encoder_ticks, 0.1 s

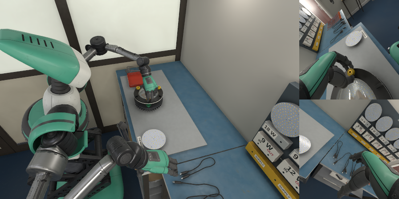R joints 112 110 -70 131 -87 79 -157, 387 -391 1017, 0 0 -100, 100 0 0, 96, tips 15 -12 123, 21 106 124, 4 106 125, -13 107 122, -28 104 102. L joints 121 54 -107 106 122 -55 -40, 492 103 906, 0 2 -100, -12 99 2, 18, tips 14 -31 124, 25 -63 126, 6 -64 125, -9 -40 61, -21 -40 55. Torso joints 166. Base. Camera 296 -664 1605, 19 72 -67, 96 -27 -1
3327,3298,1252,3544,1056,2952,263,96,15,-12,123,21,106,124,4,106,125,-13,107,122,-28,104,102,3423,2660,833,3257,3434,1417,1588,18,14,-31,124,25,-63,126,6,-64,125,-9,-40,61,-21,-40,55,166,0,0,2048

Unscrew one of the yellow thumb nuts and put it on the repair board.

3329,3298,1246,3546,1053,2950,263,96,15,-12,123,21,106,124,4,106,125,-13,107,122,-28,104,102,3528,2693,724,3372,3247,1543,1979,3,16,-45,120,23,-54,123,6,-57,122,-9,-40,59,-21,-40,54,167,0,0,2048
